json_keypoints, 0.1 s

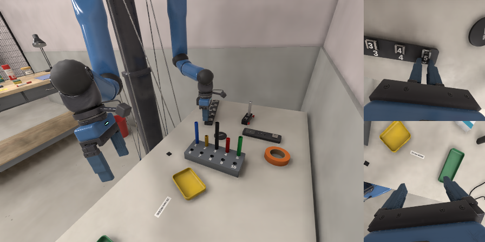R 489 -401 190, 24 2 -97, 73 -66 17, 94. L 336 123 30, 0 0 -100, 50 -87 0, 17. Base. Camera 853 -452 486, -67 53 -52, 66 75 -9
{"right": {"points": [460.1, -403.1, 306.2, 447.6, -363.4, 180.1, 531.3, -438.2, 199.7]}, "left": {"points": [336.8, 123.2, 150.3, 345.7, 106.9, 30.3, 327.0, 139.2, 30.3]}, "base": [0.0, 0.0, 0.000]}

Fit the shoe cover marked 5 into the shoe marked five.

{"right": {"points": [460.2, -403.2, 306.1, 447.8, -363.5, 180.0, 531.4, -438.4, 199.6]}, "left": {"points": [336.9, 123.4, 150.1, 349.6, 100.5, 30.1, 323.5, 145.8, 30.1]}, "base": [0.0, 0.2, 0.000]}
